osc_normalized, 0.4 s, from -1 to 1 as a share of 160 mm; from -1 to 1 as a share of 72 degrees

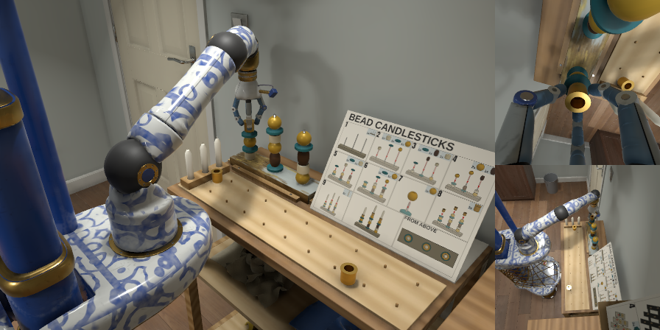R 598 247 164, 0 0 -100, -98 21 0, 39, tips 0 -28 147, 24 14 147, -24 14 147. Base. Camera -252 -702 688, 58 66 -47, 74 -67 -4

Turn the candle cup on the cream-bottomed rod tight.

[-0.001, -0.003, -0.001, -0.001, 0.001, 0.499, 0.77, 0.000, 0.043, 0.004, -0.033, -0.024, 0.001, 0.044, -0.027, 0.001, 0.000, 0.000, 0.000]
